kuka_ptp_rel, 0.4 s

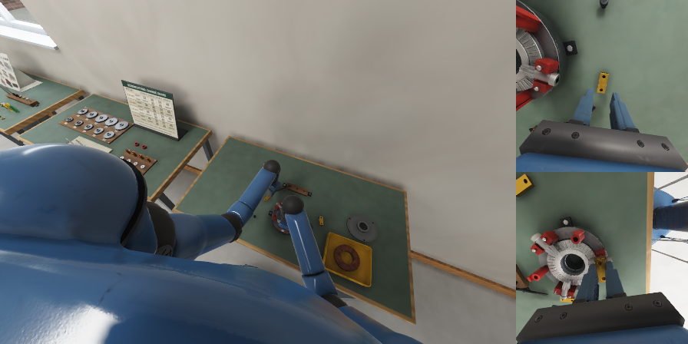R joints -38 4 99 0 -103 -53, 382 17 960, 0 0 -100, -100 -1 0, 17. L joints -8 17 75 0 -92 -11, 537 154 922, 0 0 -100, 32 95 0, 32. Torso joints 844. Base. Camera 97 29 1759, 53 23 -82, 40 -92 0

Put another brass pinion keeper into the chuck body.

R: PTP_REL {A1 -0.04, A2 -0.06, A3 -0.85, A4 0.01, A5 0.89, A6 0.04}
R: GRIP(0.4)
L: PTP_REL {A1 0.09, A2 -0.40, A3 -1.30, A4 0.01, A5 1.69, A6 -0.09}
